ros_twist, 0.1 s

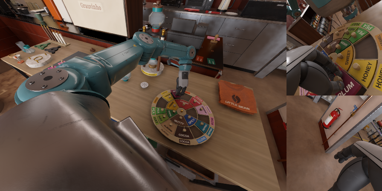R 328 -460 202, 0 0 -100, 94 -34 0, 96, tips 15 -12 123, 21 106 124, 4 106 125. L 527 231 65, 0 -1 -100, 62 78 -1, 7, tips 15 -36 124, 23 -58 125, 6 -58 125. Base. Head 52 52. Camera 113 59 523, 38 49 -78, 78 -62 0

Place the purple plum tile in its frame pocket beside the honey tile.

right_twist: {linear: {x: 0.000, y: 0.000, z: 0.000}, angular: {x: 0.00, y: 0.00, z: 0.00}}
right_gripper: {position: 0.096}
right_thumb: {thumb_x: 0.000, thumb_y: 0.000, thumb_z: 0.000}
right_index: {index_x: 0.000, index_y: 0.000, index_z: 0.000}
right_middle: {middle_x: 0.000, middle_y: 0.000, middle_z: 0.000}
left_twist: {linear: {x: 0.001, y: 0.002, z: -0.022}, angular: {x: 0.00, y: 0.00, z: 0.00}}
left_gripper: {position: 0.000}
left_thumb: {thumb_x: 0.000, thumb_y: 0.000, thumb_z: 0.000}
left_index: {index_x: 0.000, index_y: 0.000, index_z: 0.000}
left_middle: {middle_x: 0.000, middle_y: 0.000, middle_z: 0.000}
cmd_vel: {linear: {x: 0.000, y: 0.000}, angular: {z: 0.00}}
head: {pan: 0.00, tilt: 0.00}
